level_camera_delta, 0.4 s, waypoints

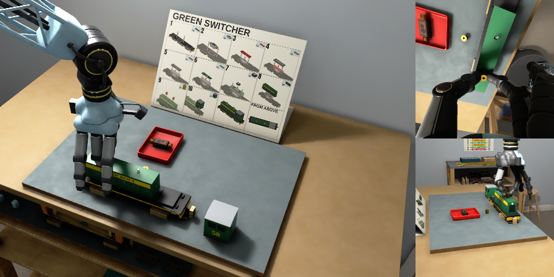R -204 727 752, 0 100 0, -14 0 -99, 10, tips 0 -20 176, 30 95 177, 0 13 178, -30 94 176. Camera 857, 3 66 75, 100 -5 0

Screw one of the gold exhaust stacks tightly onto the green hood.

R501503497500589500490t500508497i500500500m500491497r500501500
